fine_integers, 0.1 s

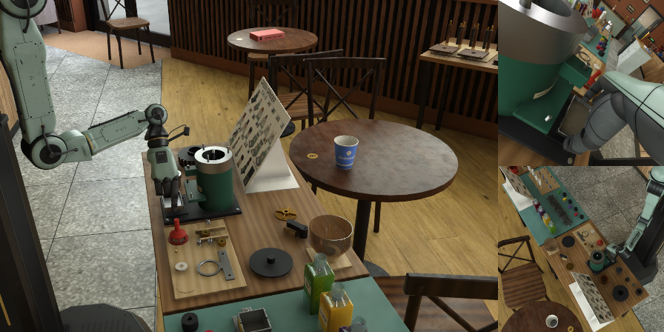R 388 53 851, 1 -1 -100, 13 -99 1, 57, tips 20 4 149, 19 107 150, 8 54 75, -13 52 67. Base. Camera 482 -1254 1680, 10 87 -49, 99 -12 -1
38843,5293,85129,31286,2046,182,5710,1981,447,14896,1895,10729,15007,783,5405,7529,-1327,5170,6712,0,0,0

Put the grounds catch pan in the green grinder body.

39524,5639,84298,31423,1968,167,4206,2053,2756,14844,2114,8449,14968,783,5368,7599,-1324,5174,6705,0,0,-1
